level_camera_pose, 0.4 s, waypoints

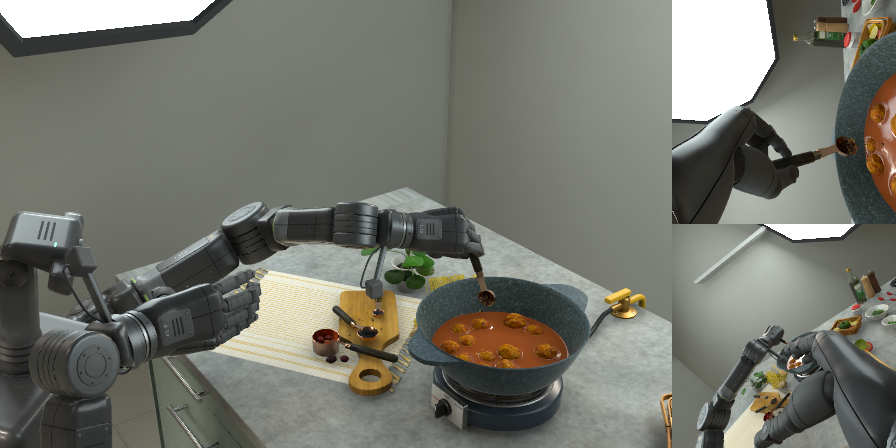R -180 519 897, 1 27 96, 99 -12 3, 96, tips 15 -12 123, 21 106 124, 4 106 125, -13 107 122, -28 104 102. L 214 660 1236, 58 57 59, -82 36 45, 3, tips 16 -34 124, 16 -58 125, 7 -45 62, -10 -43 56, -22 -42 51. Camera 949, -1 44 90, 100 3 0
R455630474501527596599488503096t500500500i500500500m500500500r500500500l500500500 L553665559558557559418536545003t500500500i500500500m500500500r500500500l500500500

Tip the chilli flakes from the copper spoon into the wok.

R455630474501527596599487503096 L552666554565535567424525560000t502483494i503516493
